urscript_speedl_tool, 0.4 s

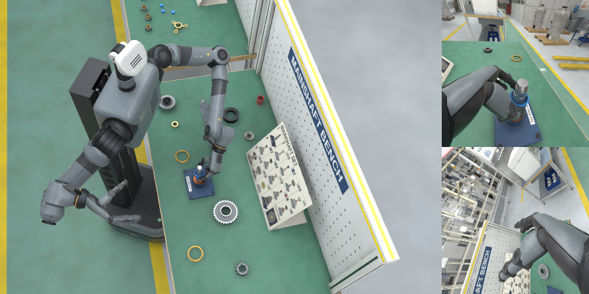R -211 1281 504, 90 4 44, 39 39 -84, 96, tips 17 -13 122, 29 106 123, 6 107 125, -18 107 121. L 14 1804 856, -63 76 -12, -30 -9 95, 24, tips 17 -18 123, 26 -71 125, 6 -45 63, -14 -43 56. Base. Camera 1922, 5 87 48, 100 -6 0

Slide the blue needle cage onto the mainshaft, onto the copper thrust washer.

speedl(in_tool([0.000, 0.000, 0.000, 0.00, 0.00, 0.00]), a=5) # right
rq_move(0) # right
set_thumb([0.000, 0.000, 0.000]) # right
set_index([0.000, 0.000, 0.000]) # right
set_middle([0.000, 0.000, 0.000]) # right
set_ring([0.000, 0.000, 0.000]) # right
speedl(in_tool([-0.035, -0.006, 0.041, 0.00, 0.00, 0.00]), a=5) # left
rq_move(232) # left
set_thumb([0.000, 0.000, 0.000]) # left
set_index([0.000, 0.000, 0.000]) # left
set_middle([0.000, 0.000, 0.000]) # left
set_ring([0.000, 0.000, 0.000]) # left
set_base([0.000, 0.000, 0.000])
